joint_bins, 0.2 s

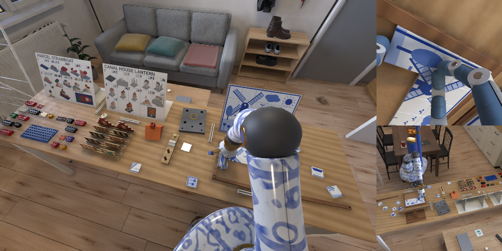R joints -58 42 -15 115 25 18 -7, 382 317 39, 13 8 -99, 85 51 15, 41, tips 0 -72 147, 6 2 146, -6 2 146. Torso joints 534. Base. Head 45 54. Camera -8 203 790, 42 42 -81, 71 -71 0

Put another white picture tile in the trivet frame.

127 125 128 133 128 126 128 46 128 128 128 128 128 128 128 128 128 128 128 128 128 128 128
